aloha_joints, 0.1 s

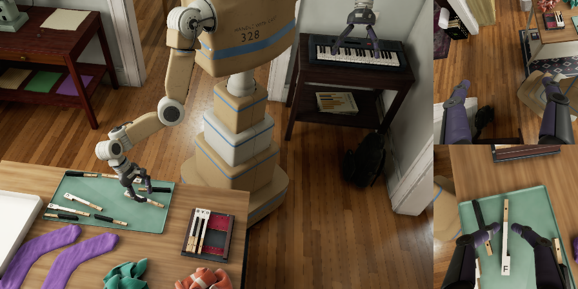R joints 20 21 115 63 -56 -103 6, 176 -583 53, 39 23 -89, 51 -86 0, 19, tips 0 -18 146, 0 18 147. L joints -12 135 22 142 -25 7 -144, 341 235 430, 42 -40 -82, -74 -67 -5, 126, tips 0 75 146, 0 -74 147. Torso joints 538. Base. Camera 892 -795 1149, -52 39 -76, 60 80 0
[-0.204, 2.357, 0.377, 2.485, -0.441, 0.116, -2.519, 1.00, 0.000, 0.075, 0.146, 0.000, -0.074, 0.147, 0.356, 0.363, 2.004, 1.108, -0.976, -1.790, 0.106, 0.15, 0.000, -0.018, 0.146, 0.000, 0.018, 0.147, 0.538, 0.000, 0.000, 0.000]

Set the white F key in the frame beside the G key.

[-0.204, 2.357, 0.377, 2.486, -0.441, 0.116, -2.518, 1.00, 0.000, 0.075, 0.146, 0.000, -0.074, 0.147, 0.329, 0.362, 1.980, 1.074, -0.959, -1.744, 0.108, 0.15, 0.000, -0.018, 0.146, 0.000, 0.018, 0.147, 0.538, 0.000, 0.000, 0.000]
